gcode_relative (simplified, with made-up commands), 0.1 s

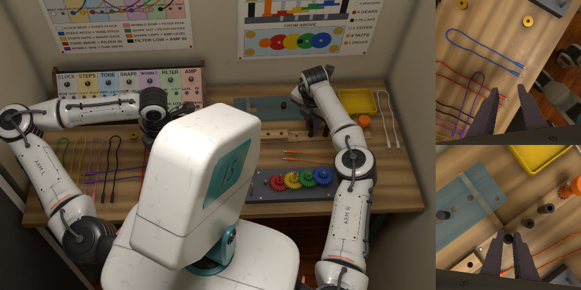R 675 -127 53, 18 -9 -98, -43 -90 0, 17. L 359 220 148, 0 0 -100, -56 -83 0, 36. Base. Camera -210 -135 1178, 54 20 -82, 30 -95 -3

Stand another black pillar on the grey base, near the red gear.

T1 G91 G1 X-0.1 Y0.0 Z10.0 A0.0 B0.0 C0.0 S0.0
